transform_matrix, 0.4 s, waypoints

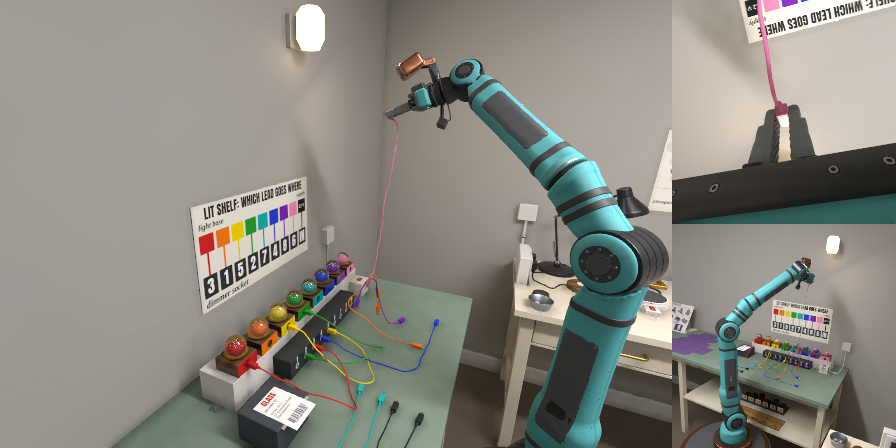R 606 -85 698, 89 26 -37, -28 96 0, 12. Camera 6 828 681, 64 -71 -29, -74 -67 1
matrix: -0.358 -0.280 0.891 0.606 -0.108 0.960 0.259 -0.085 -0.927 -0.004 -0.374 0.698; gripper: 0.012

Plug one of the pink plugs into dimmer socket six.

matrix: -0.362 -0.276 0.890 0.593 -0.108 0.961 0.254 -0.181 -0.926 -0.004 -0.378 0.687; gripper: 0.000
